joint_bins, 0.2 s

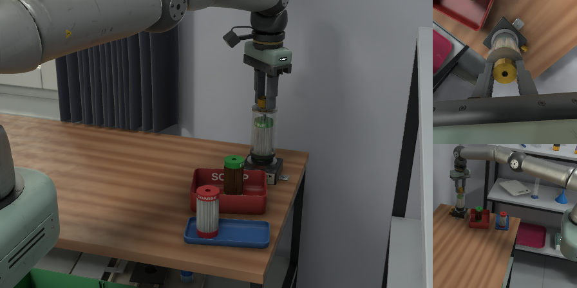R joints 20 82 5 21 -5 77 -155, 742 -238 879, 0 0 -100, 68 73 0, 30. Torso joints 579. Base. Camera -535 -497 1336, 88 25 -40, 28 -96 2

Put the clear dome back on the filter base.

128 131 128 125 128 127 128 0 128 128 128 128
